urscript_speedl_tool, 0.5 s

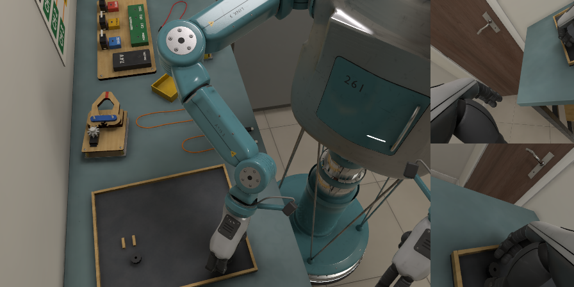R 26 785 265, 0 100 0, -60 0 -80, 33, tips 15 23 124, 24 71 126, 6 71 125. L 317 664 196, 0 100 0, 62 0 79, 96, tips 15 12 123, 21 -106 124, 4 -106 125. Base. Camera 814, 0 81 58, 100 0 0

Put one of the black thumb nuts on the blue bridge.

speedl(in_tool([0.000, 0.000, 0.012, 0.00, 0.00, 0.00]), a=5) # right
rq_move(173) # right
set_thumb([0.000, 0.004, 0.000]) # right
set_index([0.000, -0.005, 0.000]) # right
set_middle([0.000, -0.004, 0.000]) # right
speedl(in_tool([0.000, 0.000, 0.000, 0.00, 0.00, 0.00]), a=5) # left
rq_move(0) # left
set_thumb([0.000, 0.000, 0.000]) # left
set_index([0.000, 0.000, 0.000]) # left
set_middle([0.000, 0.000, 0.000]) # left
set_base([0.000, 0.000, 0.000])
